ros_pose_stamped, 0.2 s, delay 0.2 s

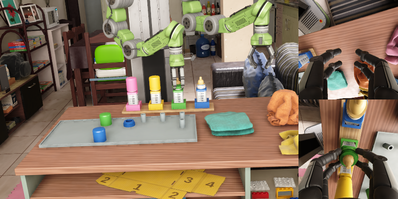R 407 -32 122, 0 0 -100, 96 -27 0, 33, tips 19 -23 147, 18 25 146, -18 25 146, -18 -24 146. L 539 331 189, -1 0 -100, 62 79 0, 34, tips 18 25 146, 18 -25 146, -18 -24 146, -18 24 146. Base. Camera 2003 -631 594, -92 26 -30, 30 95 -8
right_pose: {position: {x: 0.4073, y: -0.0323, z: 0.1222}, orientation: {x: -0.795, y: -0.606, z: 0.001, w: 0.000}}
right_gripper: {position: 0.0327}
right_thumb: {thumb_x: 0.0189, thumb_y: -0.0233, thumb_z: 0.1467}
right_index: {index_x: 0.0184, index_y: 0.0254, index_z: 0.1461}
right_middle: {middle_x: -0.0184, middle_y: 0.0250, middle_z: 0.1461}
right_ring: {ring_x: -0.0184, ring_y: -0.0244, ring_z: 0.1462}
left_pose: {position: {x: 0.5392, y: 0.3310, z: 0.1890}, orientation: {x: -0.327, y: -0.945, z: 0.001, w: 0.003}}
left_gripper: {position: 0.0341}
left_thumb: {thumb_x: 0.0182, thumb_y: 0.0251, thumb_z: 0.1464}
left_index: {index_x: 0.0184, index_y: -0.0250, index_z: 0.1463}
left_middle: {middle_x: -0.0184, middle_y: -0.0240, middle_z: 0.1462}
left_ring: {ring_x: -0.0184, ring_y: 0.0242, ring_z: 0.1463}
base: {forward: 0.0000, left: 0.0000, turn_left: 0.000}

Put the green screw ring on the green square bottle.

right_pose: {position: {x: 0.4066, y: -0.0330, z: 0.1192}, orientation: {x: -0.793, y: -0.609, z: 0.000, w: 0.000}}
right_gripper: {position: 0.0350}
right_thumb: {thumb_x: 0.0188, thumb_y: -0.0243, thumb_z: 0.1467}
right_index: {index_x: 0.0184, index_y: 0.0260, index_z: 0.1466}
right_middle: {middle_x: -0.0184, middle_y: 0.0266, middle_z: 0.1464}
right_ring: {ring_x: -0.0184, ring_y: -0.0250, ring_z: 0.1467}
left_pose: {position: {x: 0.5391, y: 0.3310, z: 0.1891}, orientation: {x: -0.327, y: -0.945, z: 0.000, w: 0.003}}
left_thumb: {thumb_x: 0.0182, thumb_y: 0.0252, thumb_z: 0.1463}
left_index: {index_x: 0.0184, index_y: -0.0257, index_z: 0.1463}
left_middle: {middle_x: -0.0184, middle_y: -0.0251, middle_z: 0.1461}
left_ring: {ring_x: -0.0184, ring_y: 0.0240, ring_z: 0.1463}
base: {forward: 0.0000, left: -0.0001, turn_left: 0.000}
